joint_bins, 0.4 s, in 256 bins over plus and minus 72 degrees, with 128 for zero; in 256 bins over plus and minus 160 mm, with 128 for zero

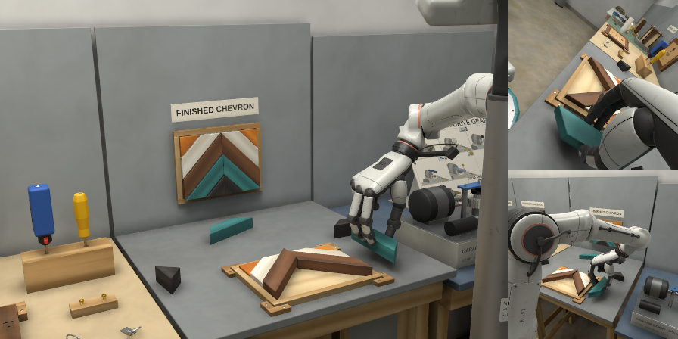R joints 2 9 99 3 105 -149, 498 113 65, -1 2 -100, -29 96 3, 37, tips 21 36 177, 34 95 178, 9 95 178, -14 58 85, -30 57 77. Torso joints 324. Base. Camera -673 541 533, 96 -11 -24, -12 -99 -3

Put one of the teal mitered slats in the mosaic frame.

124 108 144 149 93 181 42 128 128 128 128 128 128 128 128 128 127 129 126 128 129 126 128 128 128 128
